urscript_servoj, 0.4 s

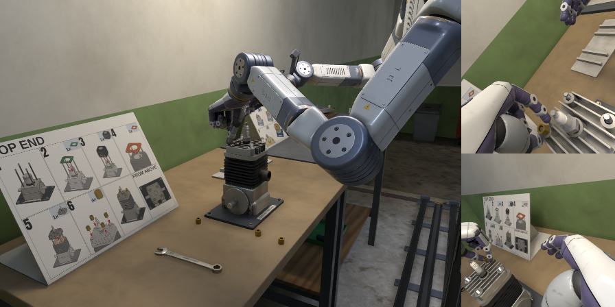R joints 8 52 -23 112 85 -37 29, 490 -161 251, -8 82 -57, 100 9 0, 96, tips 15 -20 119, 21 114 120, 4 115 121, -13 115 118, -28 112 97. L joints 31 22 -40 106 33 -74 8, 540 41 213, 5 -3 -100, -77 64 -6, 0, tips 4 -37 124, 27 -58 125, 7 -45 70, -10 -41 62, -21 -40 56. Torso joints 901. Base. Camera 269 975 469, 26 -92 -29, -96 -28 0
servoj([0.1428, 0.9131, -0.3974, 1.9479, 1.4766, -0.6491, 0.5099]) # right
rq_move(0) # right
set_thumb([0.015, -0.020, 0.119]) # right
set_index([0.021, 0.114, 0.120]) # right
set_middle([0.004, 0.115, 0.121]) # right
set_ring([-0.013, 0.115, 0.118]) # right
set_little([-0.028, 0.112, 0.097]) # right
servoj([0.5459, 0.3764, -0.6961, 1.8512, 0.5828, -1.2965, 0.1335]) # left
rq_move(255) # left
set_thumb([0.004, -0.037, 0.124]) # left
set_index([0.027, -0.058, 0.125]) # left
set_middle([0.007, -0.045, 0.070]) # left
set_ring([-0.010, -0.041, 0.062]) # left
set_little([-0.021, -0.040, 0.056]) # left
set_torso([0.901])
set_base([0.000, 0.000, 0.0000])

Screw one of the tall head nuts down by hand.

set_thumb([0.016, -0.021, 0.119]) # right
set_index([0.021, 0.114, 0.119]) # right
rq_move(239) # left
set_thumb([0.017, -0.033, 0.124]) # left
set_index([0.016, -0.060, 0.125]) # left
set_middle([0.007, -0.045, 0.069]) # left
